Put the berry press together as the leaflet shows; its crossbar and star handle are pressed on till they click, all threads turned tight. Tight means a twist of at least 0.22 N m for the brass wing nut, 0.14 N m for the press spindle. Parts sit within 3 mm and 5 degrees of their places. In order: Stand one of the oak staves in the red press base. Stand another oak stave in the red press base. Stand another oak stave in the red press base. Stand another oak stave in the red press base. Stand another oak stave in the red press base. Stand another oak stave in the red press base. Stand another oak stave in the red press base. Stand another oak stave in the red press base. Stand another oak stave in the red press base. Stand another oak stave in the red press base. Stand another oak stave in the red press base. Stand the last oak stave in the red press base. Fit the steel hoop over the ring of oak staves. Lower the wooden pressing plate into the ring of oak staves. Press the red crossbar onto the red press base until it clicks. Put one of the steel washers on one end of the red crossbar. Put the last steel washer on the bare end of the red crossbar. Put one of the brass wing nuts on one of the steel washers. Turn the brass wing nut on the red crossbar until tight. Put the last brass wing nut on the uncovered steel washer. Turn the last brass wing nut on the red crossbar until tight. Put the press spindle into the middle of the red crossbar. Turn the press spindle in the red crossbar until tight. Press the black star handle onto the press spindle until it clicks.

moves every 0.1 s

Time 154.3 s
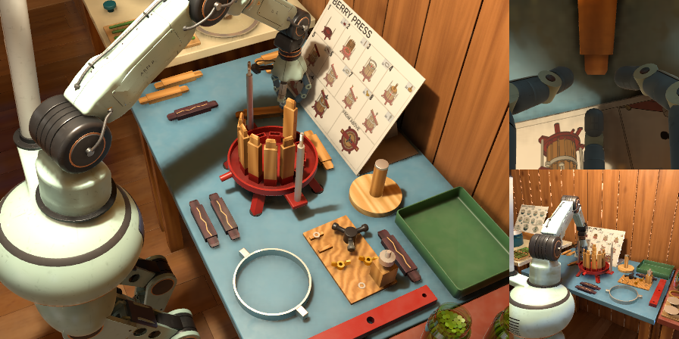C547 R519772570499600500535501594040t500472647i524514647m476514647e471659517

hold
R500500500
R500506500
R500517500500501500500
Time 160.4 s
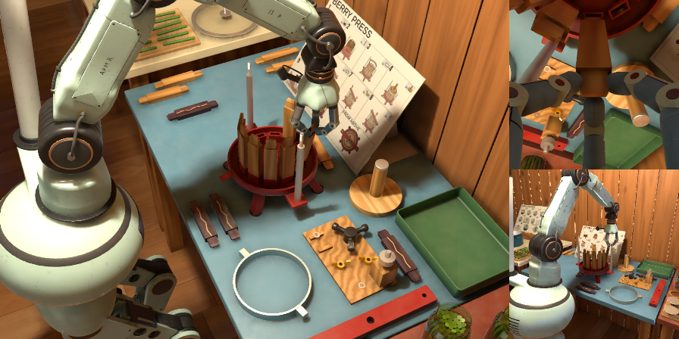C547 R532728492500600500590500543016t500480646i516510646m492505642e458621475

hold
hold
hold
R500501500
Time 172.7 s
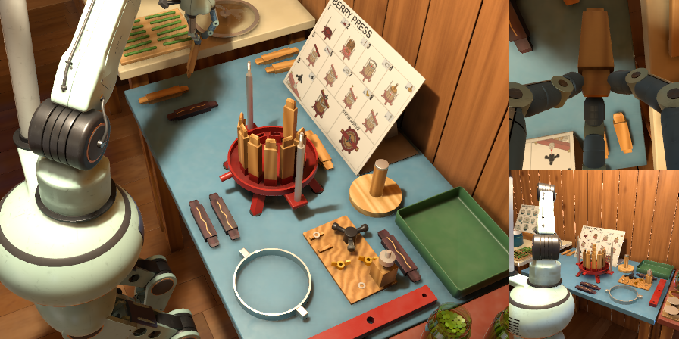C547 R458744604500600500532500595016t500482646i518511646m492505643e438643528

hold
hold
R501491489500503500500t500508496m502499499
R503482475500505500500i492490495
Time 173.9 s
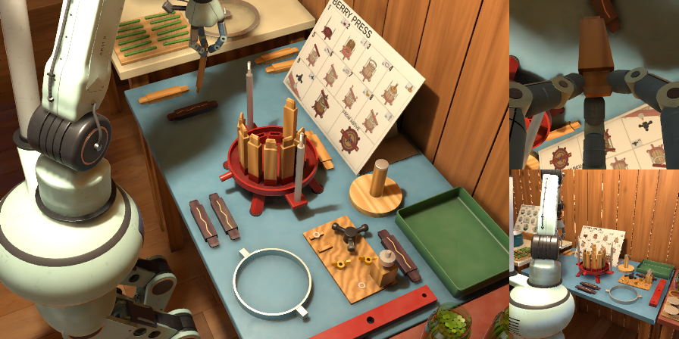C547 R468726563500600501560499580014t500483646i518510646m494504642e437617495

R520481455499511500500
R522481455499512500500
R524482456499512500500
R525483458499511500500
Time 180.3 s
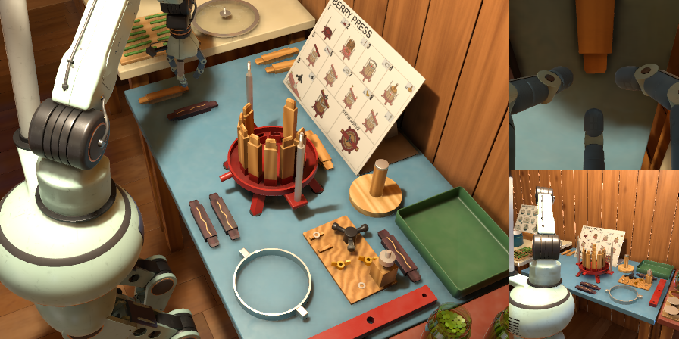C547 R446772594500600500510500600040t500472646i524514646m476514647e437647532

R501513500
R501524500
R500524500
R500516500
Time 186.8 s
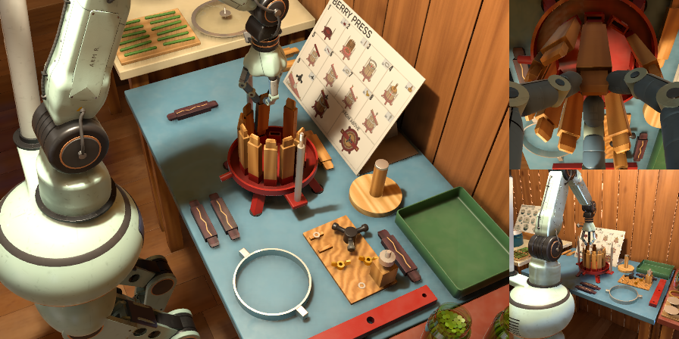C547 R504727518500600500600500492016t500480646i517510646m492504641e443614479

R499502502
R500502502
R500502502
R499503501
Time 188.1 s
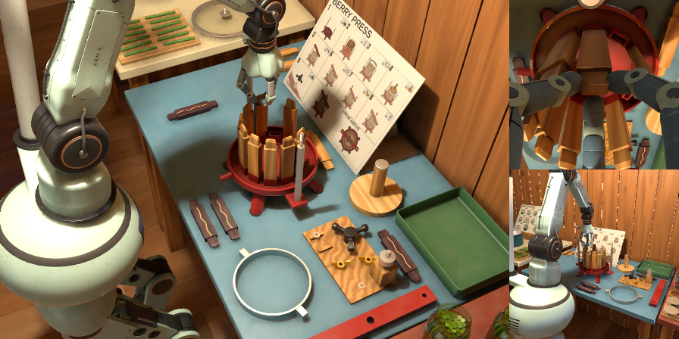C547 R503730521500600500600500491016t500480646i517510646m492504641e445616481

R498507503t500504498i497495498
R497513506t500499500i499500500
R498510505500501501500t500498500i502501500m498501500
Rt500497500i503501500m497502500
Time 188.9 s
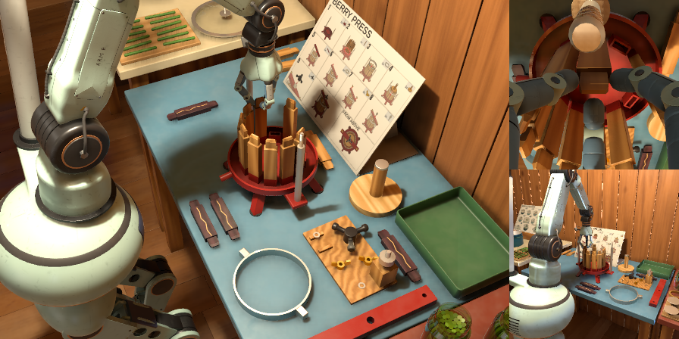C547 R502734523499600500600501490024t500477646i521512646m489506642e447617483

R500497500t500496500i503502500m489507504
R501480501m490506503
R504465504500499500500t500496500i503502500m493505502
R516472515500494500500m496503501
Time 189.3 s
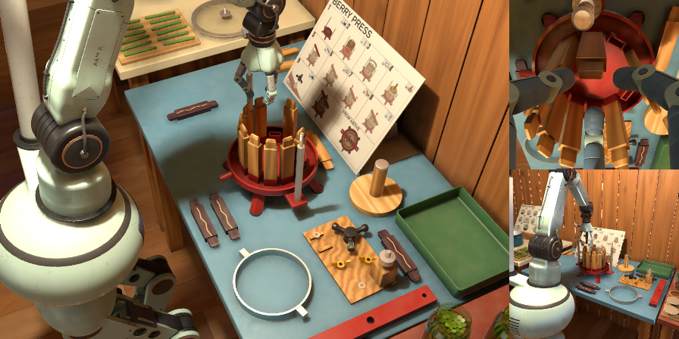C547 R503726524500600500600500491037t500473646i523513646m478513645e444615481

R530491527500490500500m498501501
R535515531500490500500
R532533528500490500500
R526543524500491499500
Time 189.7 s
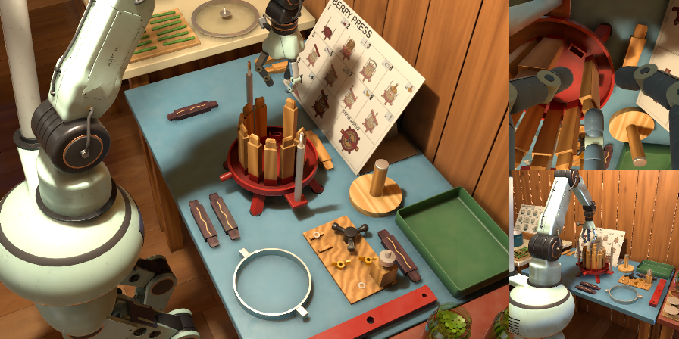C547 R516730536499600499600501506040t500472646i524514646m476514646e455624490

R522548521501493499500
R521550519501494499500
R521551518501494499500
R520552518501493499500
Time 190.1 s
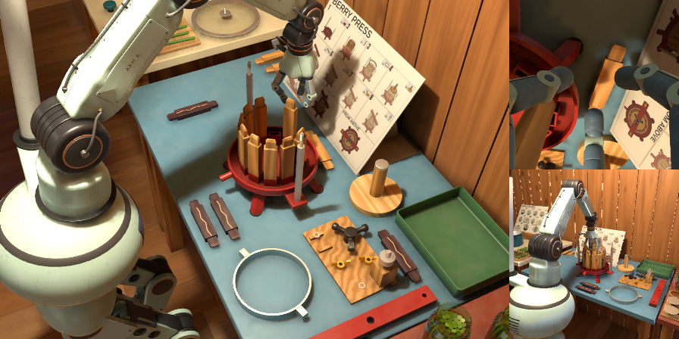C547 R525751544499600500599501516040t500472646i524514646m476514646e468639500

R519551518500493499500
R517546516500495499500
R514538512501496499500
R508523507501497499500
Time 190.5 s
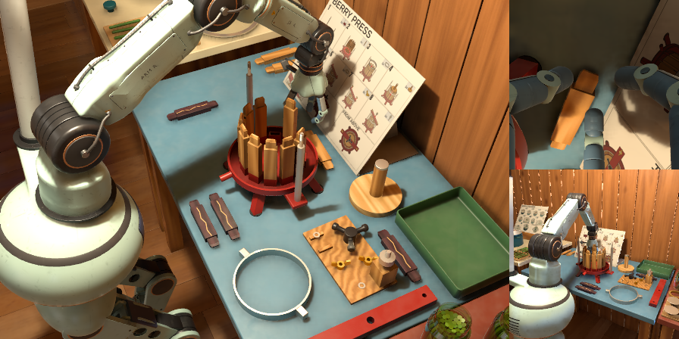C547 R533771551499600499597501524040t500472646i524514646m476514646e477657508

R502508502
R500501500
hold
R500501500
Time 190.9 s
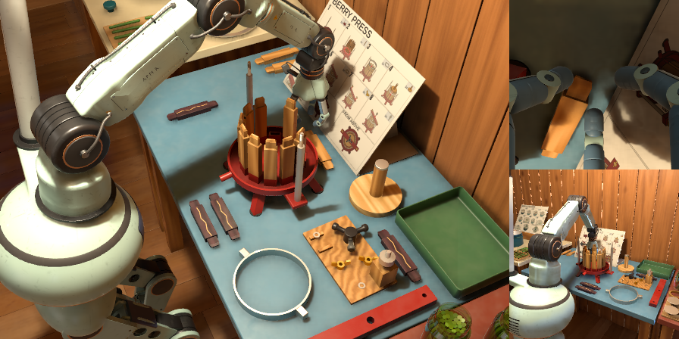C547 R533773552500600500597500525040t500472646i524514646m476514646e478658508

R500508500
R499515499
R499515499
R500511500
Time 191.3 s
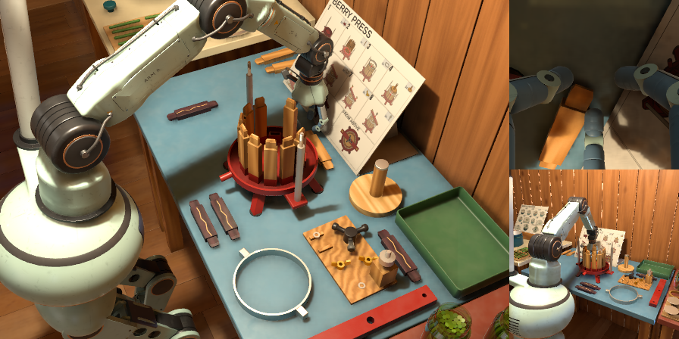C547 R533778551500600500597500525040t500472646i524514646m476514646e479661509

R501507500
R500504500
R498502500
R496500499
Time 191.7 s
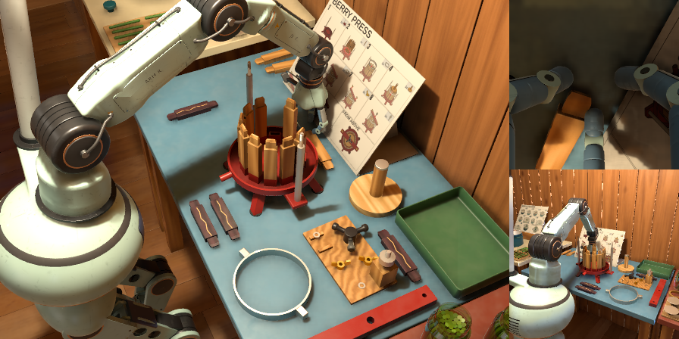C547 R533780551500600500597500525040t500472646i524514646m476514646e479662510

R494500498
R493500498
R494500499
R496499499
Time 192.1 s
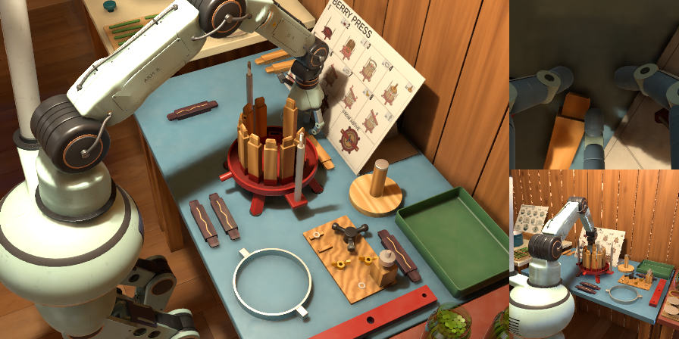C547 R530780551500600500597500525040t500472646i524514646m476514646e478660509

R497497499
R499493500
R500486500
R500481499
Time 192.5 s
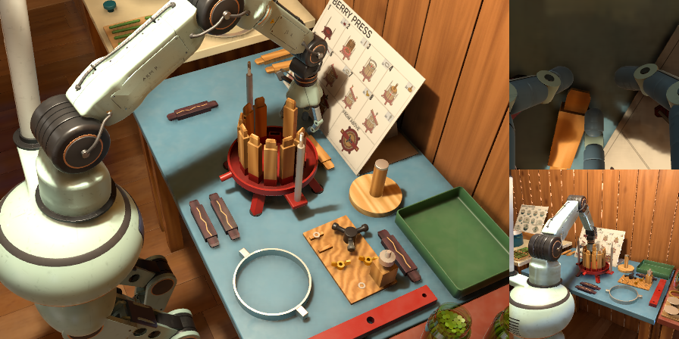C547 R529777551500600500597500525040t500472646i524514646m476514646e477657509

R500486500
R500495500
hold
hold
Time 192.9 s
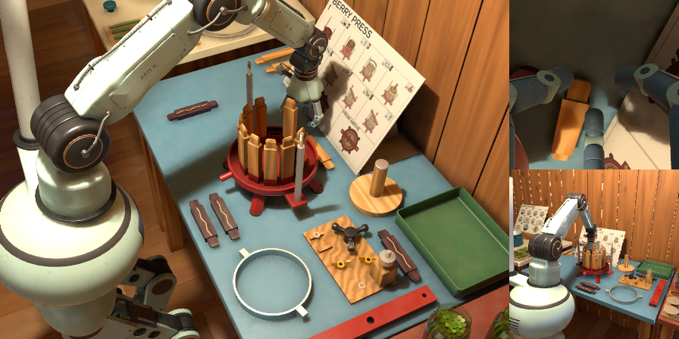C547 R529773551500600500597500525040t500472646i524514646m476514646e476655508

R500498495491505495500
R501496490482510490500
R502495489478513485500
R503496488476514482500
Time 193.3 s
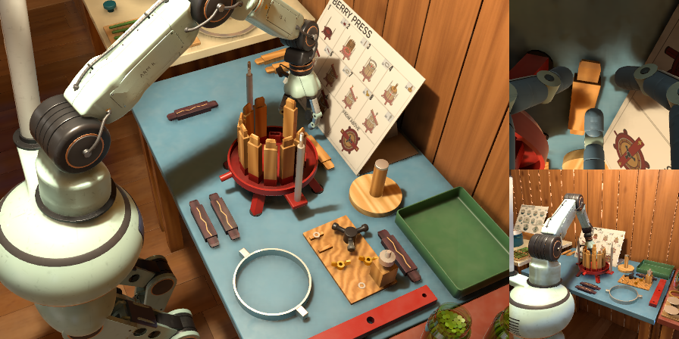C547 R530772546512597478599491514040t500472646i524514646m476514646e473656513

R503498489478512483500
R503499491482509485500
R502500495490505491500
hold
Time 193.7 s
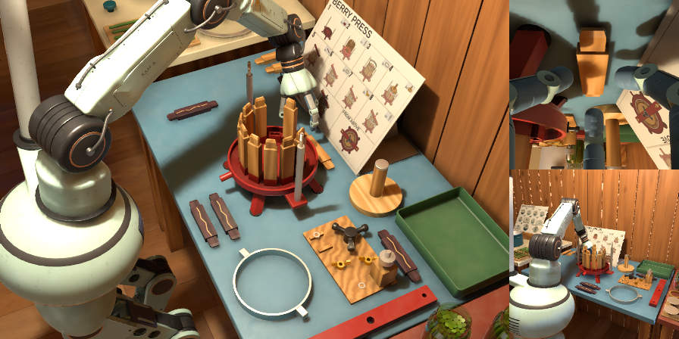C547 R532771542525585454596474505040t500472646i524514646m476514646e471662520

R500500499499500499500
hold
R500502500
R500512500
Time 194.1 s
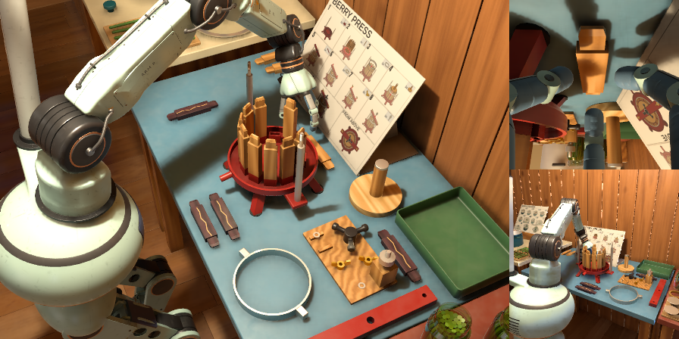C547 R532771542526584452596473505040t500472646i524514646m476514646e471663520

R500523499
R500523499
R500516500
R500508500
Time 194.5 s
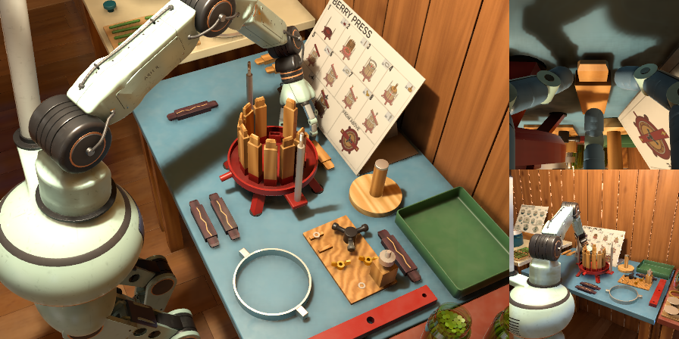C547 R532780541526584452596473505040t500472646i524514646m476514646e472669522

hold
Rt500499501
hold
Rt500504501i496498500m504498500
R501502500t500509500
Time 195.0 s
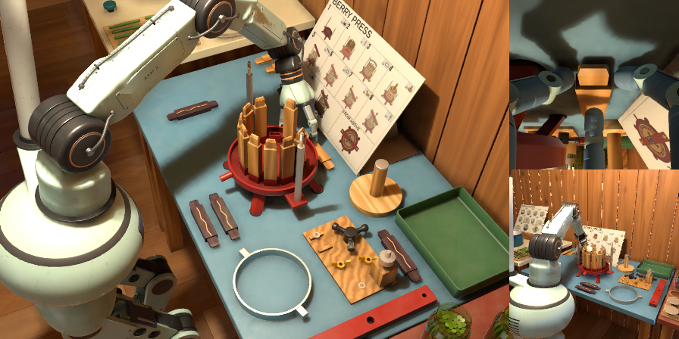C547 R532780541526584452596473505036t500474646i523513646m478513646e472669522

R501503499t500504500m504498500
Rt500504500i496498500m504498500
R500500500t500502500i497498500m504498500
R500495500t500502501i497497500
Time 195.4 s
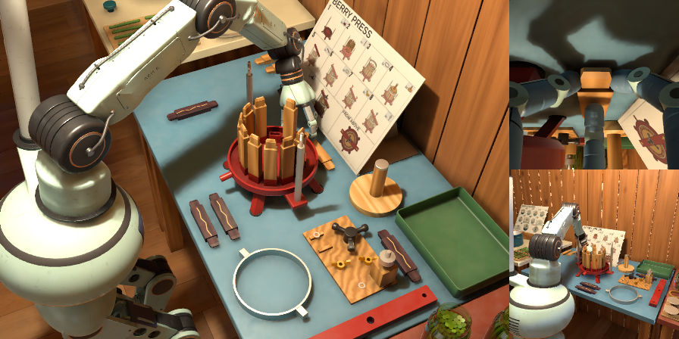C547 R532780541526584452596473505027t500480646i519512647m482511647e473669522

R500487500t500501500i498498499m502499499
R500480500t500503498i495496497m505497497
R500476500t500502498i497498498m502499498
R499473500t500504498i496497498m503498499
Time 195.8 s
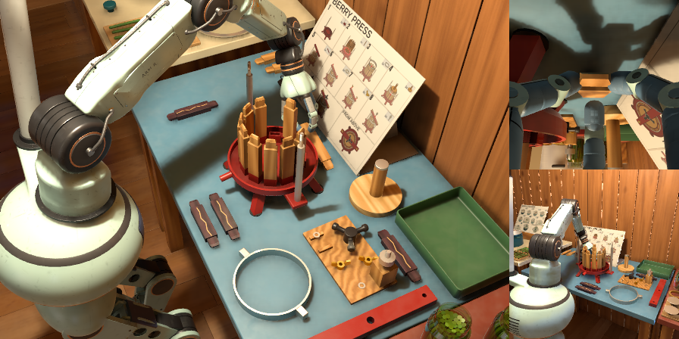C547 R532771541526584452596473505023t500480646i518511646m486508644e471664520

R499471500t500504499i497497499
R500470500
R500470500
R500470499
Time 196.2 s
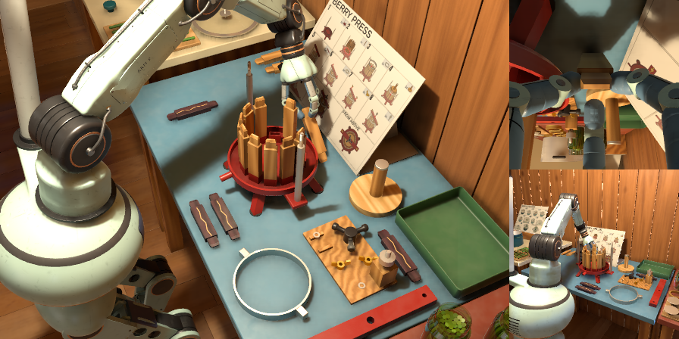C547 R532758541526584453596473505021t500481646i518512646m487508645e468655517

R500472500
R500475500
R500478500
R500479500
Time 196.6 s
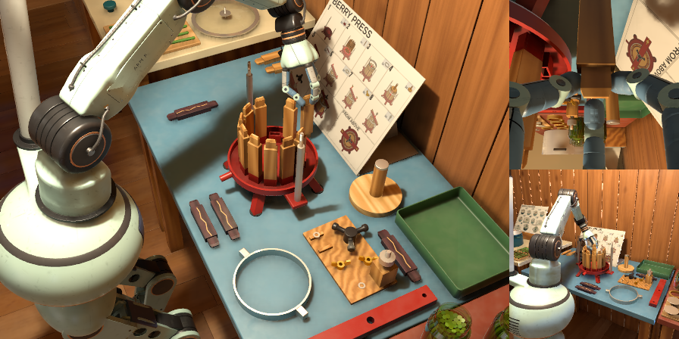C547 R532747541526584452596473505021t500481646i518512646m487508645e466650515

R500480500
R500488500i497498499
R500496500t500501500i498499499m501499500
Rt500499501i501500501m499501501
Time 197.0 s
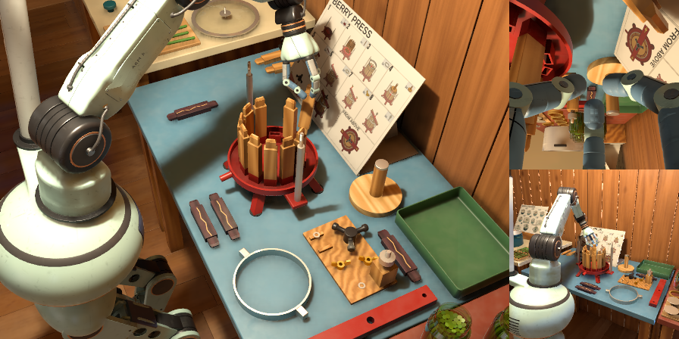C547 R532743541526584452596473505016t500484645i514508645m487507645e465647514

Rt500502499i497498499m503498499
Rt500497501i502501502m497502502
hold
Rm496502502
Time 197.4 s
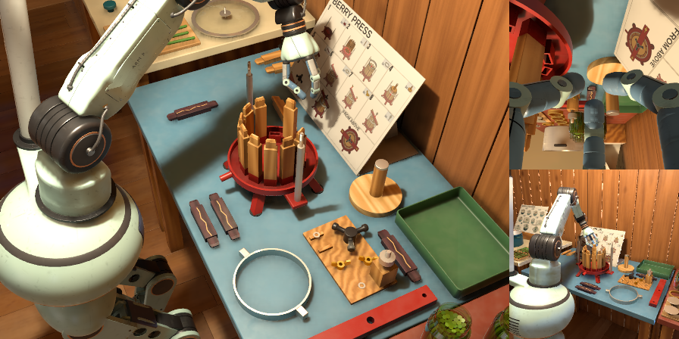C547 R532743541526584452596473505019t500482646i515509646m485509646e465647514

Rt500499501
hold
hold
R495518504510503504500t500497500i503502500m496502500
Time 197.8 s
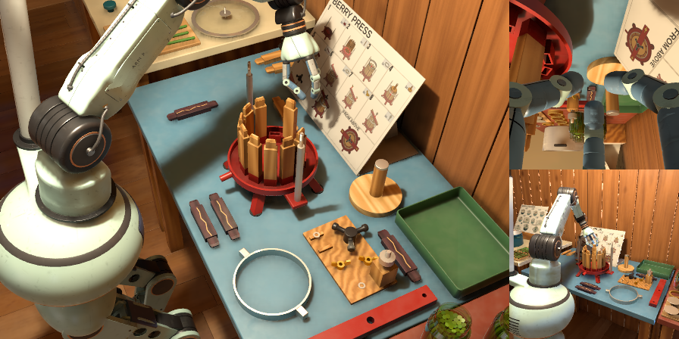C547 R532744542525585454596473504021t500481647i516509647m484509647e465647514

R490537509521505509500t500491500i508505500m492505500
R488546510526506511500m492505500
R488548511526506512500
R489546510524506511500
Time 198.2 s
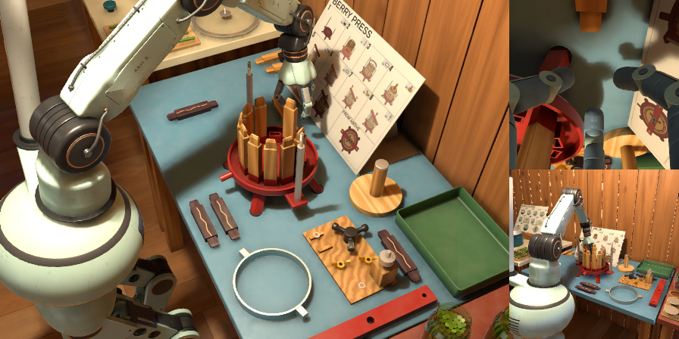C547 R526761546509598481599489490038t500473647i523513647m477514647e469648510

R491539508520505509500
R495523504512503506500
hold
hold
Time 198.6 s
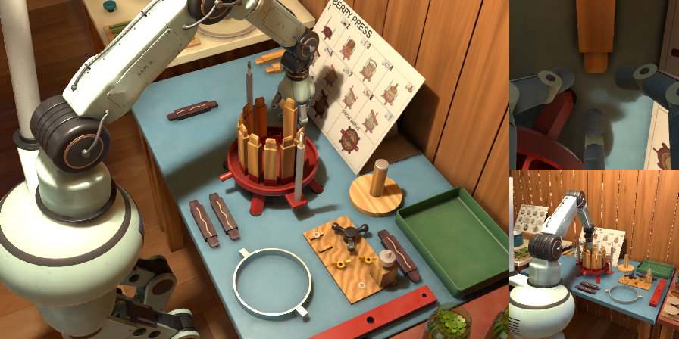C547 R524772549500600499599500484040t500472647i524514647m476514647e474651507

hold
R500513500
R500524500
R500523500
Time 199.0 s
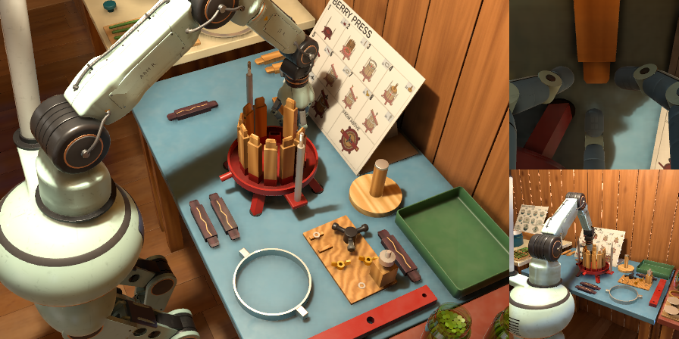C547 R524777549500600500599500484040t500472647i524514647m476514647e475654508

R500517500
R500509500
hold
hold
Rt500510500i491495500m509494500
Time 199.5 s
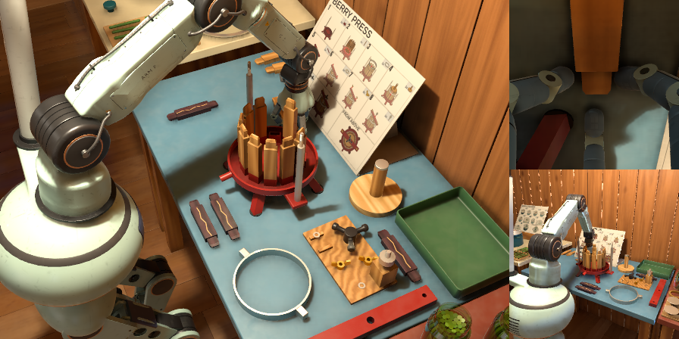C547 R524782549500600500599500484040t500472647i524514646m476514646e476657509

Rt500503499i496498499m503498499
Rt500507498i492495497m508495497
Rt500508496i489494495m511494495
R500494500
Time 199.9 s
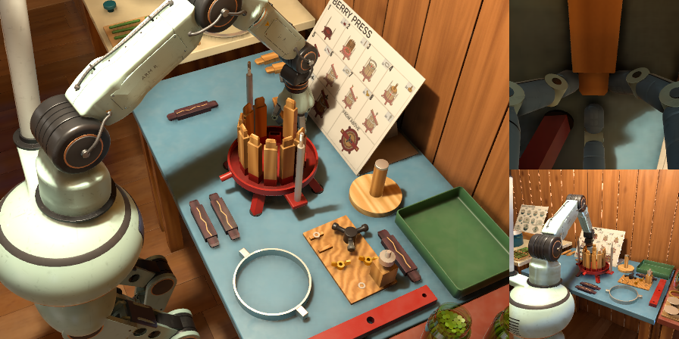C547 R524782549500600500599500484024t500479645i517510645m484509644e476657509

R500483500t500507498i492495497m507496498
R500473500i495493497
R500466500
R499464500t500506498i496492497
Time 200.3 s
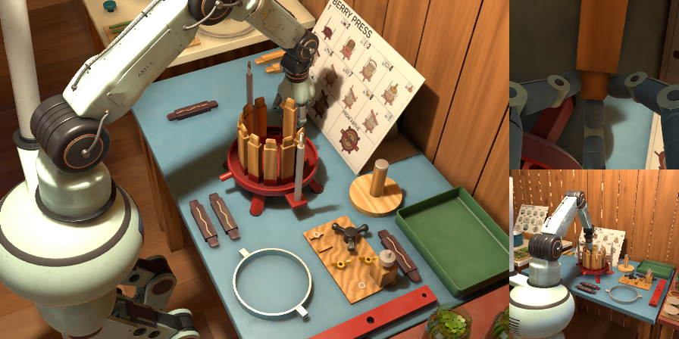C547 R524771549500600500599500484017t500480645i514512645m490506642e473650507

R500464500
R500466500
R500470500i497492498
R500474500
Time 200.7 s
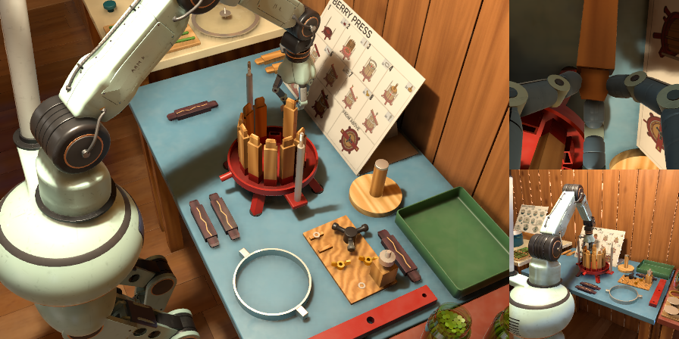C547 R524756549500600500599500484017t500480646i515511645m490506642e469642504

R500477500
R500478500
R500478500i495492496
R500484500
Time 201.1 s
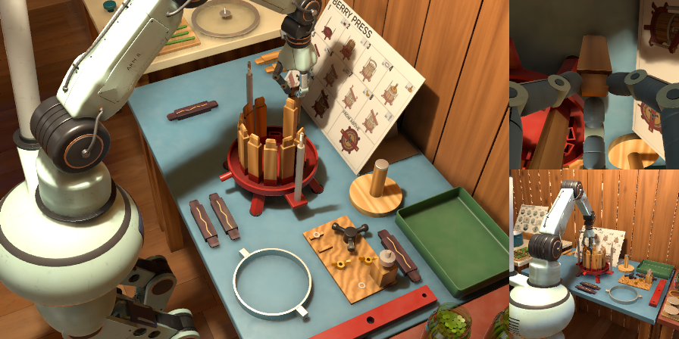C547 R524746549500600500599500484018t500480646i516511646m490505642e466638501

R500493500
R500499500
hold
hold
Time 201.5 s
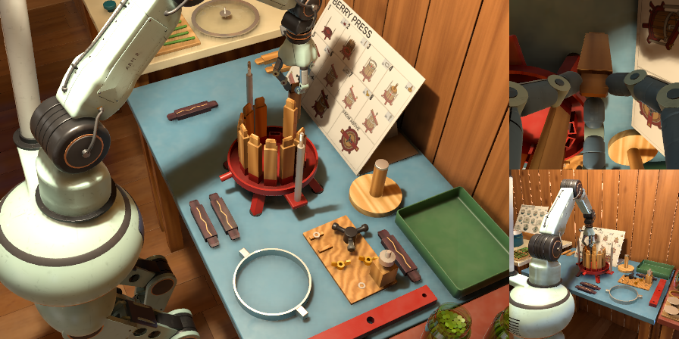C547 R524744549500600500599500484017t500480646i516510645m490505642e465637501

R506490492500510500500
R511480483500523500500t500508497i494491497m501499500
R514478475500534500500
R514481470500540500500
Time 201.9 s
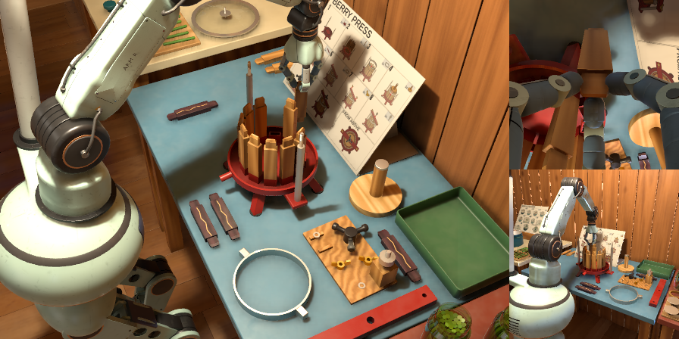C547 R528738543500600500589500455016t500481645i516510646m491505642e465634497

R512481467500544500500
R507481467500545500500
R502482468500545500500i492492495
R498483468500545500500
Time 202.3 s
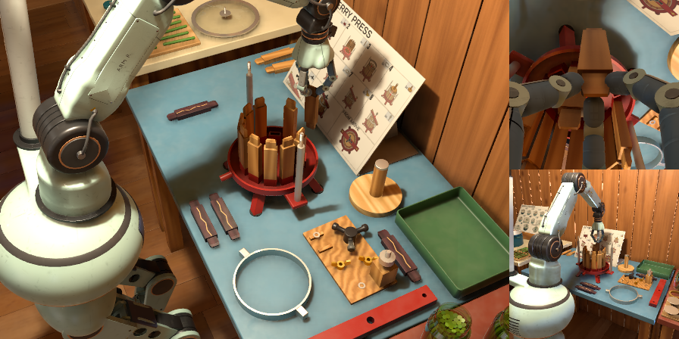C547 R531730528500600500541500409016t500481645i516509646m491505642e463628489

R493486468499545500500
R489489469499544501500
R484491470500544501500
R482494471500541500500i494490496
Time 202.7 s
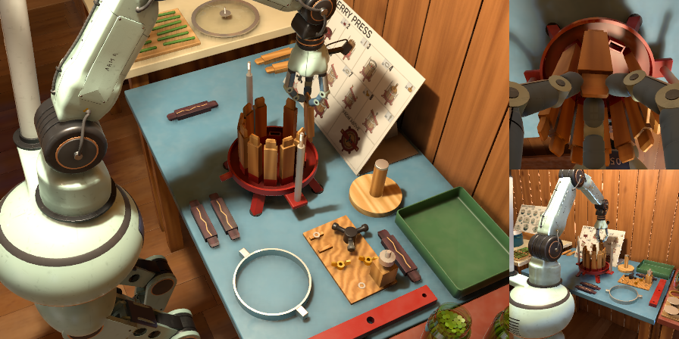C547 R528725516500600500482500402016t500481646i515510645m491505642e456621481

R484501478499531500500
R489508487499520500500
R495507495500510500500
hold
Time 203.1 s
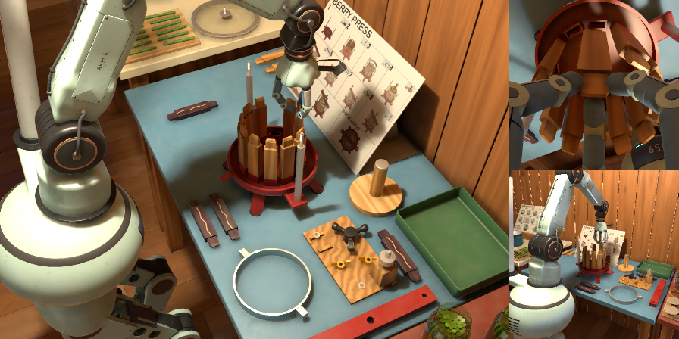C547 R522726508500600500443500418016t500481646i516511646m491505642e452618478

hold
hold
R501501499
R502502498
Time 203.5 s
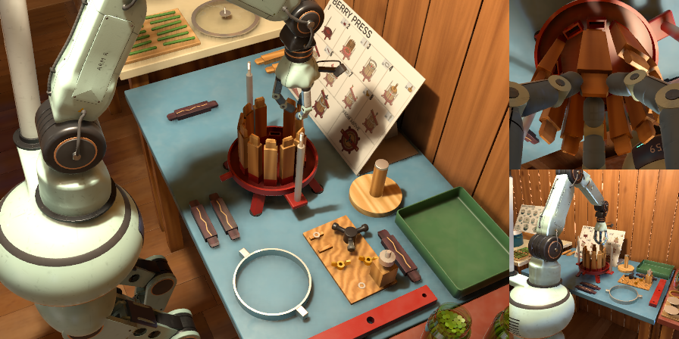C547 R522726507500600500443500418016t500481646i516511646m491505642e452619478

R503502498
R503502498
R502502498
R502501498
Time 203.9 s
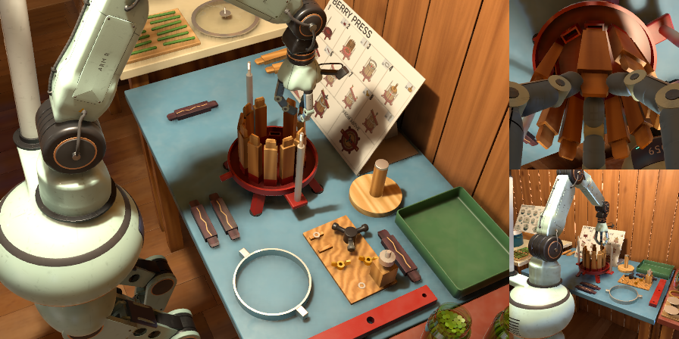C547 R523727506500600500443500418016t500481646i516511646m491505642e453619478

hold
hold
hold
hold
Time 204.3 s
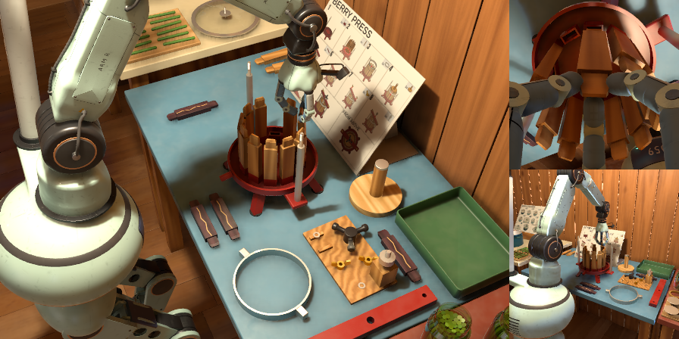C547 R523727506500600500443500418016t500481646i516511646m491505642e453619478

R500501500
R501503500
R501505500
R502506500499499500500
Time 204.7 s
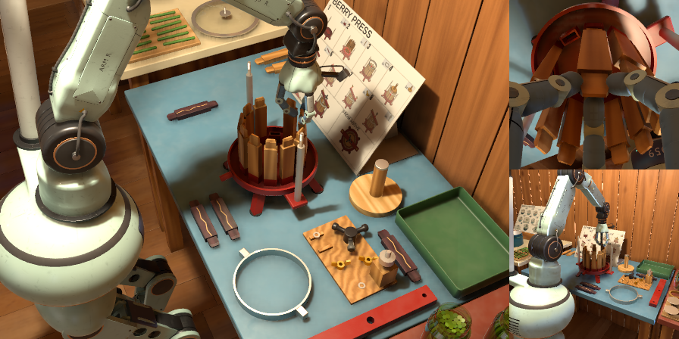C547 R524729506500600500444500417016t500481646i516511646m491505642e454620478

R504507500499498500500
R503505501500498500500
hold
hold
